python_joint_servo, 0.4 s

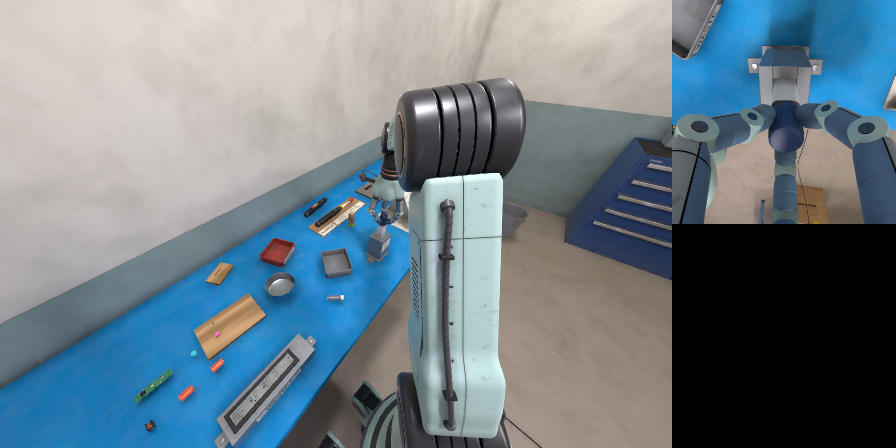R joints 52 15 94 9 66 61, 300 -370 164, 0 1 -100, -45 -89 -1, 18, tips 0 -16 146, 15 10 147, -15 10 146. Torso joints 201. Base. Camera 34 147 610, 52 -57 -64, -74 -67 0
arm.servo_j([0.906, 0.264, 1.632, 0.165, 1.147, 1.069])
arm.gripper.move(0.018)
arm.move_thumb(0.000, -0.016, 0.146)
arm.move_index(0.015, 0.010, 0.147)
arm.move_middle(-0.015, 0.010, 0.146)
torso.move(0.201)
base.move(0.000, 0.000, 0.000)

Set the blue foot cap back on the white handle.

arm.servo_j([0.906, 0.262, 1.637, 0.166, 1.140, 1.958])
arm.gripper.move(0.004)
arm.move_thumb(-0.001, 0.000, 0.138)
arm.move_index(-0.006, -0.002, 0.134)
arm.move_middle(0.003, -0.001, 0.135)
